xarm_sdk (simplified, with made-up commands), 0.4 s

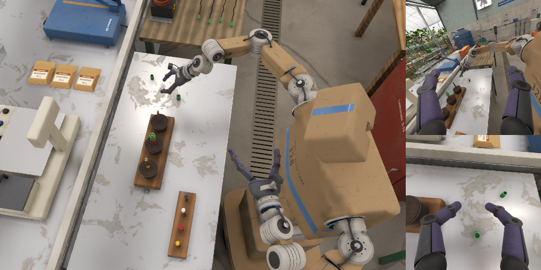R 533 -532 126, 69 -16 -71, -22 -98 0, 46, tips 0 -32 146, 0 31 147. L 279 -12 462, 4 -100 -7, -97 -2 -25, 126, tips 0 75 146, 0 -74 147. Base. Camera 520 392 1387, -9 -46 -88, -99 12 4
right.set_servo_cartesian([533.3, -532.4, 126.3, 179.8, -44.8, -12.7])
right.set_gripper_position(308)
right.move_thumb(0.0, -31.5, 146.2)
right.move_index(0.0, 30.8, 146.6)
left.set_servo_cartesian([278.9, -12.5, 462.2, -106.4, -75.1, -161.9])
left.set_gripper_position(850)
left.move_thumb(0.0, 74.6, 146.0)
left.move_index(0.0, -74.1, 146.5)
base.move(0.0, 0.0, 0.0)

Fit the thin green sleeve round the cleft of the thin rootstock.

right.set_servo_cartesian([552.0, -626.8, 95.0, 180.4, -51.4, -25.0])
right.move_index(0.0, 31.2, 146.5)
left.set_servo_cartesian([279.1, -12.3, 462.1, -106.0, -75.1, -162.3])
